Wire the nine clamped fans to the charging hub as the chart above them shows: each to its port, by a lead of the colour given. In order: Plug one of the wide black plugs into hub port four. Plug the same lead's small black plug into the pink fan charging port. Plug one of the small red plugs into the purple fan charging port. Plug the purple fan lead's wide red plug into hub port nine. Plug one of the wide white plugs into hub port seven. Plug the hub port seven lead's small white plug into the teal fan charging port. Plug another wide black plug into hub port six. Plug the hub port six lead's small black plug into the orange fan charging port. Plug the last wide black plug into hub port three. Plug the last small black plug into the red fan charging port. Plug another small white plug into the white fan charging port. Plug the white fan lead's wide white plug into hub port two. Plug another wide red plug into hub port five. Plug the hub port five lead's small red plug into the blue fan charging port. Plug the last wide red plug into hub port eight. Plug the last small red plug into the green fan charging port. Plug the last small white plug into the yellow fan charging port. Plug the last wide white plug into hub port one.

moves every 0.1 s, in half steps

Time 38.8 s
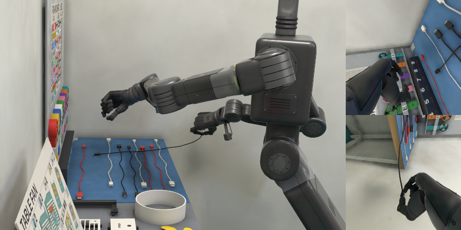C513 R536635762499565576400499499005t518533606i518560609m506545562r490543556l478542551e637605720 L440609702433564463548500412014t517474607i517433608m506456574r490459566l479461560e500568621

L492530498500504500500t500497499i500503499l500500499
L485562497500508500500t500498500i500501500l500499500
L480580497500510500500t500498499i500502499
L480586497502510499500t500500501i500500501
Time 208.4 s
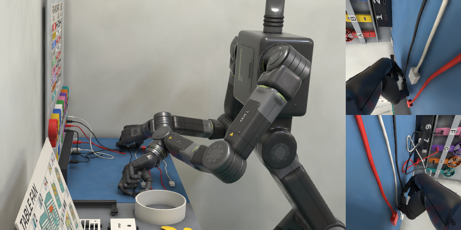C513 R461645732481564574403498477002t517536606i518562608m506543574r490540566l479539560e562620739 L479645608514565425598502520005t517466606i518436609m506456574r490459566l478461560e541606585

Rt503518489i504480488m500500497r500500497l500500497 Lt503482489i504521487r500500497
Rt503519488i504479487m500500497r500500497 Lt504480488i505522487m500500497l501499497
Rt503519488m500500497r500500497l501501497 Lt503480488m500500497r500500497
Rt503520487m500500497r500500497 Lm500500497r500500497l500500498
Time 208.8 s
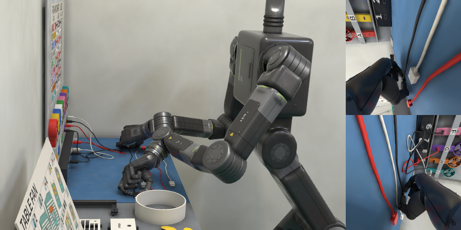C513 R461645732482564575403499477000t517537605i518561607m506543570r490540563l479539556e561620739 L479645608514565425598501520004t517465605i518437607m506456570r490459562l479460557e541606585

Rm500500497r500500497l501501498 Lm500500497l500500498
Rm500500497r500500497l500500498 Lm500500497r500500497l500500498
hold
Rm500500497r500501497l500500498 Lm500500497r500499497l500499498
hold
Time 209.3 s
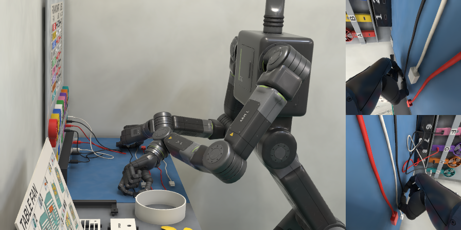C513 R461645732482564575403499477000t517537605i518561607m506543565r490540558l479540552e562620739 L480645608514565425598501520003t517465606i518437607m506456565r491459558l479459553e541606585

hold
R504500499m500501498r499501499l500501499 L506498499m500499498r499499499l500499498
R504486499 L506484501
R504466497 L502464502
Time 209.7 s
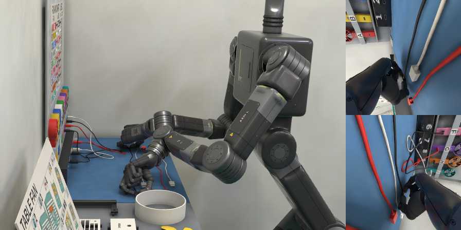C513 R462645732483564575403500477001t517537606i519560608m506544563r490541557l479541551e562621739 L480644608515565425598500520004t517465606i518438608m506455563r490458557l478458551e541606584

R501444496500498500500t503518487i504480487m500501499r500501499l500501499 L499444506500502500500t502483489i504518489m500499499r500499499
R503424490500492500500t502514490i503484490m500501499 L498426516500510500500t501488492i503515492m500499498r500499498l500499499e499500506
R502414482500484500500t502510494i502488494m500501498r500501498l500501499 L497414523500518500500t501492495i502511495e513516519
R500416466500476500500t501509495i502490495m500500499r500501499 L501416526500520500500r500499499e517520522
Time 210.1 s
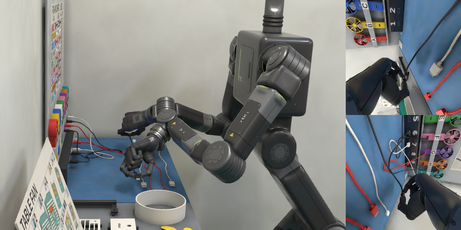C513 R462630729477564573405500470002t518536606i518560608m506546561r490542555l478542550e559620740 L479629612509565425599500512005t518467606i518439608m506454561r490457555l478457550e541606585

R497426450500468500500 L505430524500520500500t501488494i502512494m500500501e512514517
R490448427500464500500m500500501 L510454517498516500500t502486492i503514492l500501500e513510510
R484470407500462500500 L515478508498510500500t501488494i502511494e517512506
R480486394500462500500 L518494502500506500500t501490495i502509495e520512501
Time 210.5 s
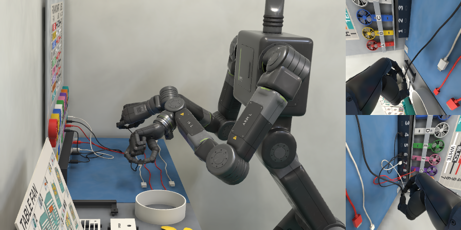C513 R459621714460564565415500448002t518536606i518560608m506546562r490543555l478542550e554619740 L481621615502565424600500502005t518467606i518439608m506454562r490457555l478458550e544609588

R479490388500462500500 L520498501500504500500e520512499
R482492389500462500500t501510494i502489494l500500501 L522500499500504500500r500500501e520510499
R480492390500460500500i502490494 L522500501m500501500l501500501e520510499
R480492390500460500500t501511493i502488493 L522500501500504498500e520510499
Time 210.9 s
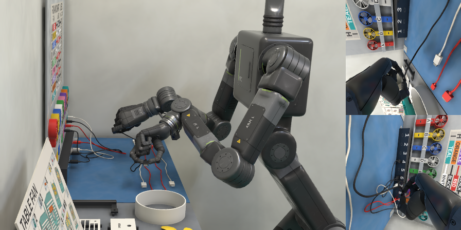C513 R455619692445564553431501428002t518536606i518560608m506546562r490543555l478542551e547619735 L486621615500565424600500500005t518466606i519439608m506455562r490457556l478458551e548611587

R480492390500460500500t502514492i503486492 L522500501e520510499
R480492390498462498500t502516490i504484491e442484485 L522500501500504500500e520510497
R480492390498460498500t502518488i504482489e430474493 L522500501e520508497
R480492392498460500500t502520486i504481487e430472491 L522500501500504500500e520508497
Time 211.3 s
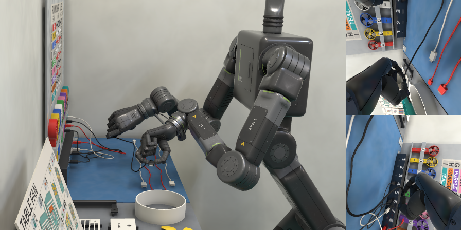C513 R450618669433564537452501412002t518536606i518559608m506546562r490543555l478542551e536616731 L490621615498565424600500497005t518467606i519439608m506455562r490457556l478458551e552613587

R480492392498460500500t503521485i505480486e426466491 L520500501e518508500
R480490390498460500500e425462486 L521500503500504500500e518508500
R480490392498460500500e420452486 L523498503e518506500
R480492392498460498500e428452475 L523498503500504500500e522508499
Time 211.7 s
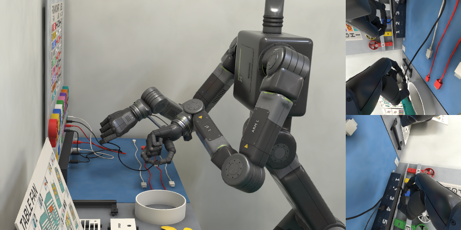C513 R446616647425564518477501403002t518536606i518560608m506546562r490543555l478542551e522609728 L494621615496565424600500495005t518467606i519439608m506455562r490457556l478458551e555614587

R480492392500460498500e437454464 L522500501e527510503
R480492392498462498500 L522500501500504500500e529510504
R480490390498462500500 L522500501e529510504
R478492394498462500500 L523498503498504500500e527510505
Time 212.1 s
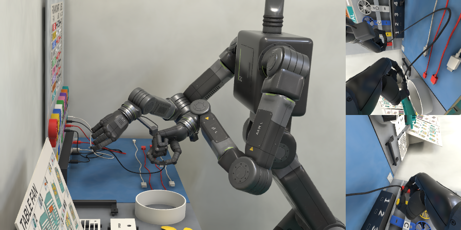C513 R442615625423564499502501400002t518536606i518560608m506546562r490543555l478542551e511600719 L498622616495565424600500493005t518467606i519439608m506455562r490457556l478458551e560616587

R473496401498462500500 L523500503e529510506
R459508421498470498500 L523498503500504500500e529510506
R444518443498480500500 L523500503e531510504
R437524468 L523500503500504500500e531508504
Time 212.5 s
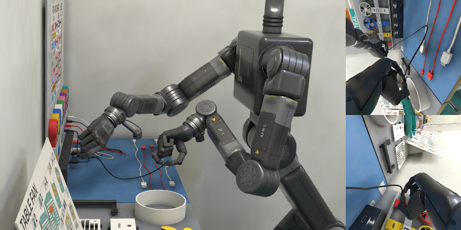C513 R433617610425564486519501402002t519536606i518560608m506546562r490543555l478542551e503590708 L502622616493565424600500491005t518467606i519439608m506455562r490457556l478458551e566618589

R437522484e473448465 L521498503e529508506
R451514494e475452477 L516498502e527508509
R468506500e480466488 L512498502500502500500e521506509
R486502502 Le515504506
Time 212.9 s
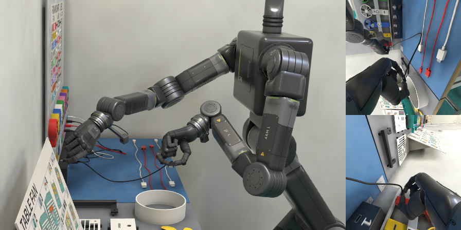C513 R425620608425564485520501402002t519536606i518560608m506546562r490543555l478542551e498581702 L505622616492565424599500489005t518467606i519439608m506455562r490457556l478458551e571619590

Rt501517488i504483489l501500499
Rt500513491i503487492m500500499r500501499l500500499
Rt499509494i502491495
Rr500501500
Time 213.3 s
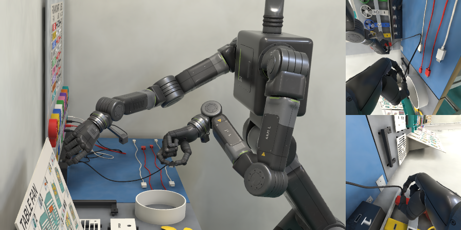C513 R425620608425564485520500402001t517536605i520560608m506546561r490544554l477542550e498581702 L505622616492565424599500489005t518467606i519439608m506455562r490457556l478458551e572619590

Rm500500501l501500500
hold
L503498504
R503498504
hold
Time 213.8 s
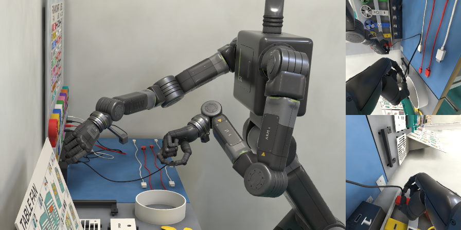C513 R425620608425564485520500402002t516536605i519560608m506546562r490544555l478542550e498581702 L505622616491565424599500489005t518467606i519439608m506455562r490457556l478458551e572619590

hold
Rt502509496r499499501l500499501
hold
R498498500498500498500
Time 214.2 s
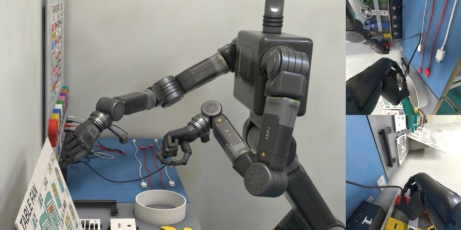C513 R425620609425564485520500402002t516536605i519559608m506546562r490543556l478542551e498581703 L505622617491565424599500489005t518467606i519439608m506455562r490457556l478458551e572619590

R492498499496500499500
R488496500494500499500e494486497
R488496502492500499500e490484503
R490496503e490486503
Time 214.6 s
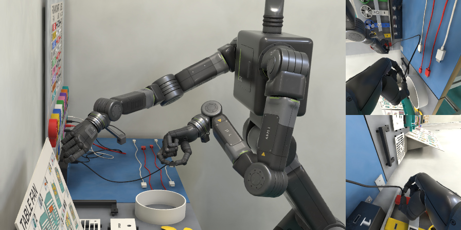C513 R423620608425564483520496402002t516536605i519559608m506546562r489543556l478542551e497579702 L505622616491565424599500489005t518467606i519439608m506455562r490457556l478458551e572619590

R493500507e493490505
R496498503498500500500e494490501
R497498496t503510495i501490495e495488495
R497498496t503513493i502488493e495488495
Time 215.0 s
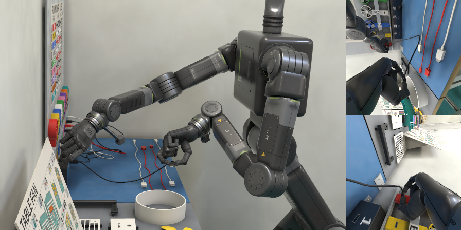C513 R422620608426564482520495402002t517536605i518559608m506546562r489543556l478542551e496577702 L505622617491565424599500489005t518467606i519439608m506455562r490457556l478458551e572619590

R496498503t503515492i503486492e494488499
Rt502517490i503484490e492488503
R496498499t503519488i504482488
R494500501496498501500t503521486i504480486
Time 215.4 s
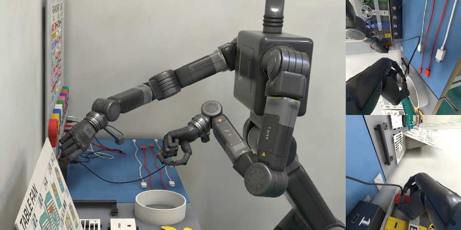C513 R422620608425564482520495402002t518536605i519559608m506546562r489543556l478542551e495575702 L505622616491565424599500489005t518467606i519439608m506455562r490457556l478458551e572619590

R493502507490494497500
R491504509488496498500i504480487e499504510
R490506503492502499500e498496500
R492502497502508500500e494480489
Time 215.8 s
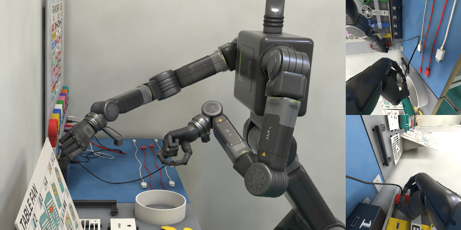C513 R421620608427564476522489403002t518536605i518559607m506546562r489543556l478542551e495575703 L505622617491565424599500489005t518467606i519439608m506455562r490457556l478458551e572619590

R491494493512510500500e491466479
R490492497521506503500
R487500506523500505500
R487502508519494504500
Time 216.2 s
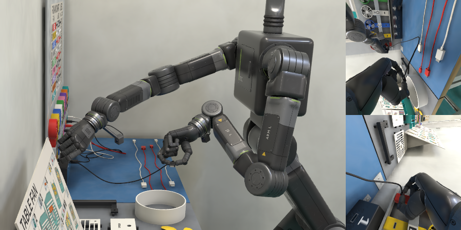C513 R421620608425564485519499402002t520536605i518559607m506546562r489543556l478542551e493570700 L505622617491565424599500489005t518467606i519439608m506455562r490457556l478458551e572619590

R488496502510492501500
R488494502500494500500
R487500506490502499500
R487504506488506500500
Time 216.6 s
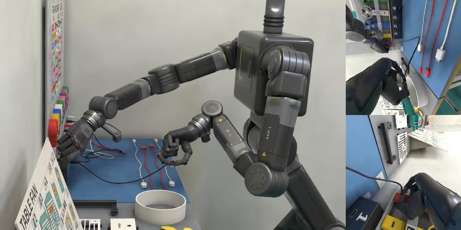C513 R420620608425565484522501402002t521536605i518559607m506546562r489543556l478542551e493569699 L505622617491565424599500489005t518467606i519439608m506455562r490457556l478458551e572619590

R488500504
R490498503502502500500
R490496503
hold
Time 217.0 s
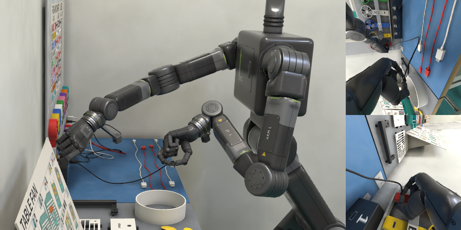C513 R420620608426565484520499402002t521536605i518559607m506546562r489543556l478542551e494570699 L505622617491565424599500489005t518467606i519439608m506455562r490457556l478458551e572619590

Rt499521487
hold
Rt499516491i504484491
R494498503t499506497i501494497
R496498501t500499500i500501500
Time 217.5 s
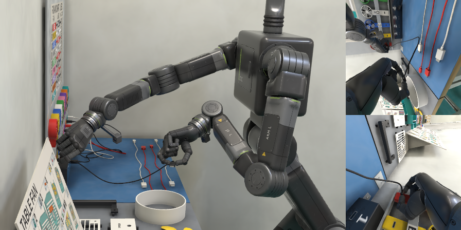C513 R420620608425565484520500402002t521535605i518559607m506546562r489543556l478542551e494570699 L505622617491565424599500489005t518467606i519439608m506455562r490457556l478458551e572619590

R498498500t500498500
R502498500t500498500i500502500
R506500501t500498500i500502500
R510504503
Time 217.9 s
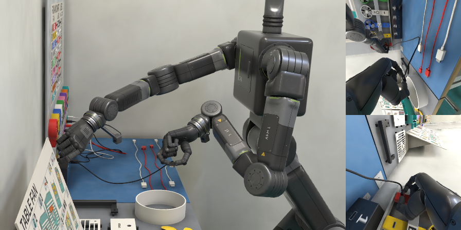C513 R420620608425564485520499402006t521533605i518562607m506546562r489543556l478542551e493570700 L505622616491565424599500489005t518467606i519439608m506455562r490457556l478458551e572619590

R519506504
R523504505t499499501m500499505r500499502l500500502e494502519
R525502505t498499501m500498507r501498506l500499503
R521498503t497499501m500498507r500499504l501497504
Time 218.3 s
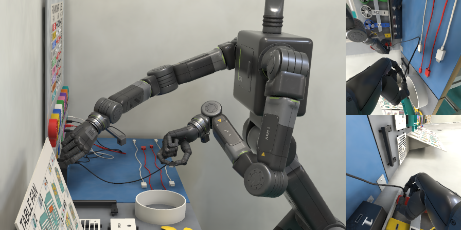C513 R424622608425565485520500402006t520532606i518562607m506544568r490541560l477541554e493570703 L505622616492565424599500489005t518467606i519439608m506455562r490457556l478458551e572619590

R514498502m500500506l501498505
Rm500500505r500500502l501500503
Rl501501503
Rr500500502l501500502
Rr500500502
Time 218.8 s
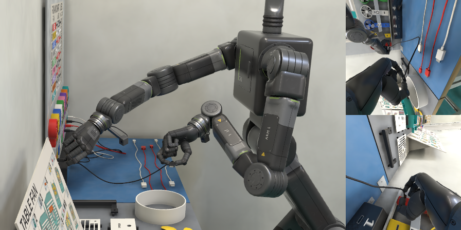C513 R425622608425565485520499402006t518532606i518562607m506543574r490541563l479540558e493571704 L505622616491565424599500489005t518467606i519439608m506455562r490457556l478458551e572619590

Rt499505500i500496500r500499503l500499501
R502496502l500500501
Rt500504500i500495500
Rr500500501
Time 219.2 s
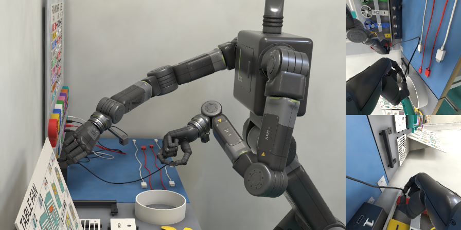C513 R425621608425565485520500402000t517536606i518558608m506543574r490540566l479539560e493571704 L505622616491565424599500489005t518467606i519439608m506455562r490457556l478458551e572619590

R500496500
R496496501t500501500i500499500
R492496501t500500499i500496499r500500499l500500499
R490498501t500499500i500499500r500500501l501500500
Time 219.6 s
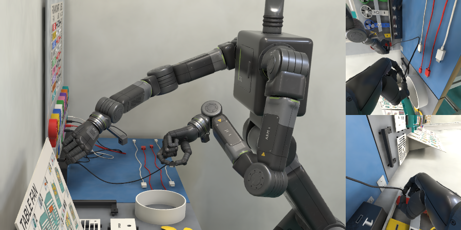C513 R424621608425565485520500402000t518537605i519556607m506543574r490540566l478539559e493571704 L505622617491565424599500489005t518467606i519439608m506455562r490457556l478458551e572619591

R488496502t500501499i500498499r500500499
R484496504t500504499i501496498m500500497r500500498l500500498
R480494505t499507498i501493497r500500497l500500497
R478492505t499506498m500500497r500500497
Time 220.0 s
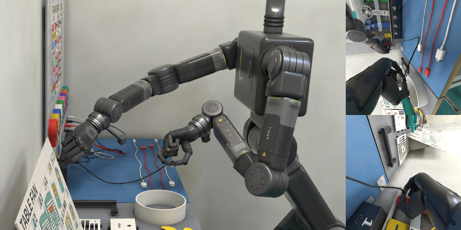C513 R424621608426565484520499402000t520538604i519555606m507543572r490540564l479539558e493570702 L506622617491565424599500489005t518467606i519439608m506455562r490457556l478458551e572619591

R478492503m500500497r500500497l501501497
R482502502m500500497r500500497
R484502502t499505498i501495498m500500497r500500497l501501498
R487500506m500500497r500500497l500500498
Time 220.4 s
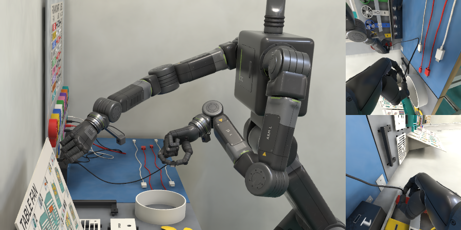C513 R423621608425565484520499402000t520538604i519554606m507544568r490540560l479540554e493570701 L506622617491565424599500489005t518467606i519439608m506455562r490457556l478458551e572619591

Rm500500497l500500498
Rm500500497r500501498l500500498
hold
Rm500501498r500501498l500501499
R487498506
Rr500501499
R489498506t498502500i500499500m500500502r500500501l500500501
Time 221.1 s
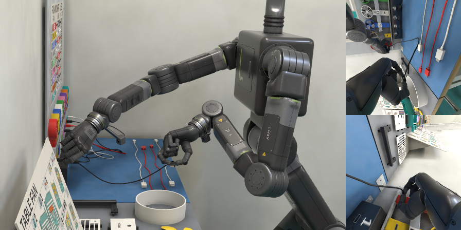C513 R423621608425565484520499402000t520538604i519554606m507545563r490541557l478541552e493570701 L506622617491565424599500489005t518467606i519439608m506455562r490457556l478458551e572619590

R493498507t498496502i499506501m500499507r500499506l501499504 L496500501498500500500e511504509
R497498506t497491503i498510502m500499509r500499505l501498507
R501498506t497490503i498511502m500499508
R509494505t497489504i498509502m500499503r500500502l500499504
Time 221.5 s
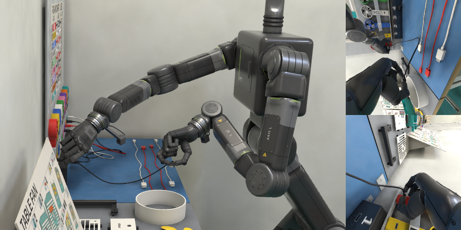C513 R423621608425564484520500402003t519534605i518561607m507543571r490540562l479539557e493570703 L505622616491564424599500489005t518467606i519439608m506455562r490457556l478458551e573620592

R521488505t499496500i499503500m499500502r500500502
R531476506t500500499
R542466511500502500500i500499500m500501501r500500502
R553464521500504500500i500499500
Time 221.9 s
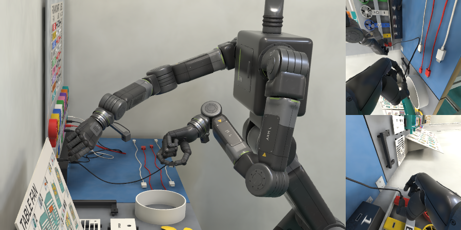C513 R428618610425565485520500402012t517528606i517567608m506543574r491540564l479539560e492571708 L505622616491564424599500489005t518467606i519439608m506455562r490457556l478458551e573620592

R565466534502508500500r500500502e502522560
R575472547502514500500e511532569
R582476556500518500500e517540566
R584482560500520500500e522542562
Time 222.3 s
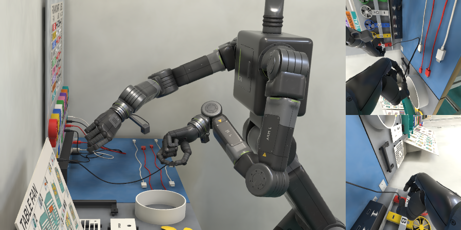C513 R442612618424565491512500401011t517528606i517566608m506544574r491540566l479539560e494577721 L505622616491564424599500489005t518467606i519439608m506455562r490457556l478458551e573620592

R580484556500518500500e521536552
R562486544500514500500e517526536
R544490531500510500500e513516523
R522496515502506500500
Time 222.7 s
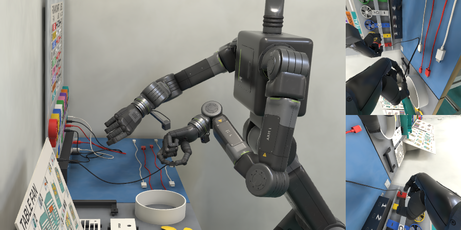C513 R454609627424564498502499400011t517528606i517566608m506544574r491540566l479539560e497583729 L505622617491564424599500489005t518467606i519439608m506455562r490457556l478458551e573620592

R509498505
hold
hold
hold
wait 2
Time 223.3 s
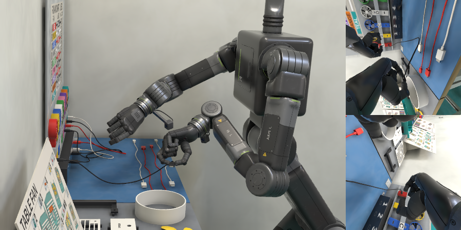C513 R455609628424565500501500400011t517528606i517566608m506544574r491540566l479539560e497583729 L505622617491564424599500489005t518467606i519439608m506455562r490457556l478458551e574620592

R502498500e519532493
Re540562485
Re557580474
Re562578468
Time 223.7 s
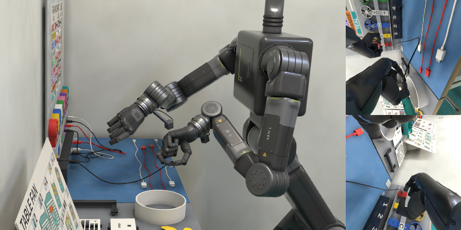C513 R455609628424565499501500400011t517528606i517566608m506544574r491540566l479539560e504592727 L505622617491564424599500489005t518467606i519439608m506455562r490457556l478458551e574620592

Re566572461
Re569568455
Re572560448
Re575552442
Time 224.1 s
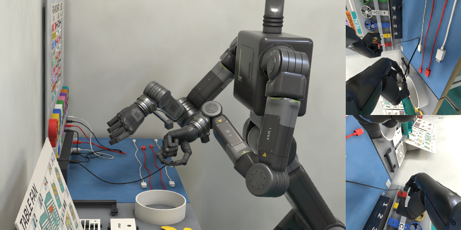C513 R455609628424565499501500400011t517528606i517566608m506544574r491540566l479539560e517605718 L505622617491564424599500489005t518467606i519439608m506455562r490457556l478458551e573620592

Re576544436
Re574536434
hold
Re521508479
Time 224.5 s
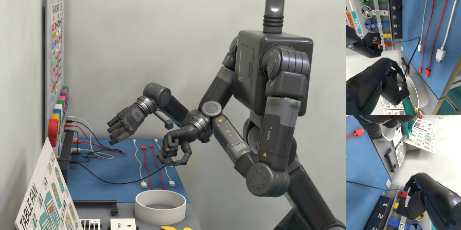C513 R455609628424565499501500400011t517528606i517566608m506544574r491540566l479539560e529612707 L505622616491564424599500489005t518467606i519439608m506455562r490457556l478458551e574620592

hold
hold
hold
R502500544500512500500e492504543 L476498515500516500500e506504511
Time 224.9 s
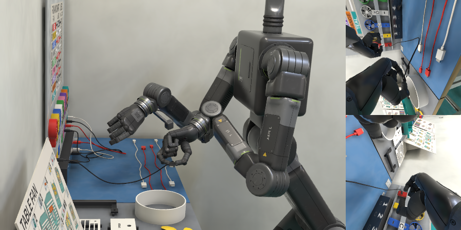C513 R455609628424565500501500400011t517528606i517566608m506544574r491540566l479539560e530612706 L505622617491564424599500489005t518467606i519439608m506455562r490457556l478458551e574620592

R501500589498524502500e485504589 L452498531502532500500e499502508
R501502617498532502500e481498615 L435498541502542500500
R503502617500532500500e491496602 L433496543500542502500t501488494i501511494
R501502615500532498500 L432498539500544502500t502486492i502514492
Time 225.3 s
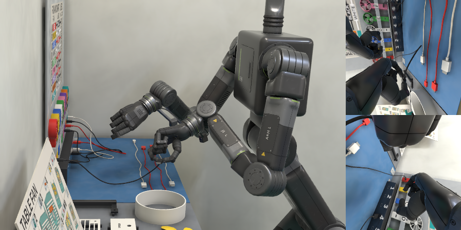C513 R456610647424564513483499401011t517528606i517566608m506544574r491540566l479539560e528612725 L494622623474564428594500466005t518467606i518439608m506455562r490457556l478458551e571620592

R503502613500532498500 L434500539500544502500t502483491i503516491
R503500615500532500500 L432498537502544500500t502481489i504517489
R503500613502532500500 L434498539502544500500t502479487i504519487
R503502615502532500500 L432498539502544500500t503478486i505520486
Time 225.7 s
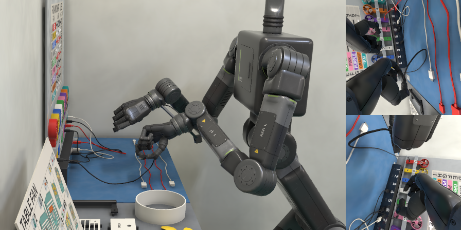C513 R456610670429564528463499407011t517528606i517566608m506544574r491540566l479539560e534614737 L480622631455565439580500441004t518466606i518439608m506455562r490457556l478458551e563617587

R503502615502532500500 L432500539500544502500
R503502615500532500500 L432498537500544502500
R503500613500532500500 L434498537500544502500
R501500603500528500500 L434498537502544500500
